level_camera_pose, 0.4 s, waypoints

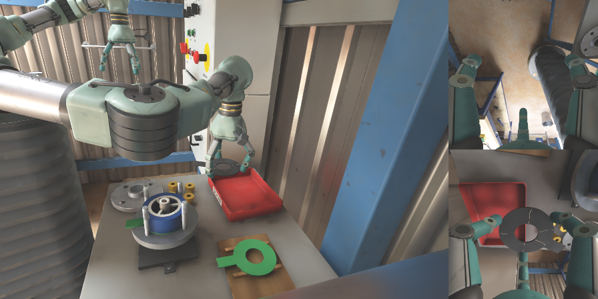R 21 322 567, -1 100 0, -99 -1 17, 92, tips 0 -48 146, 49 29 147, -49 29 147. L -372 133 954, 0 100 0, 71 0 -71, 142, tips 0 82 147, 71 -41 147, -71 -41 147. Base. Camera 462, 2 43 90, 100 -5 0
R505580392499600500401499517092t500500500i500500500m500500500 L407533488500600500571500429142t500500500i500500500m500500500 B500500500

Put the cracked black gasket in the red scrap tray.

R519597407500600500408500539077t500506499i494496500m505497500 L407533488500600500570500429142
